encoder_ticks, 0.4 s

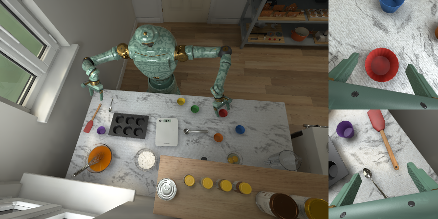R joints 85 71 -42 121 -158 132 12, 517 -392 1013, 47 -17 -86, -36 -93 -1, 91. L joints 16 101 -11 107 -135 71 50, 513 586 905, 44 39 -81, 66 -75 1, 94. Torso joints 199. Base. Camera 1008 290 2055, -38 -12 -92, -12 99 -8
3011,2854,1572,3425,252,3552,2182,91,2229,3203,1924,3262,511,2851,2611,94,199,0,0,2048

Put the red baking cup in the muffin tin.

3011,2854,1572,3424,252,3551,2183,91,2197,3182,1953,3246,494,2848,2606,94,199,0,0,2048
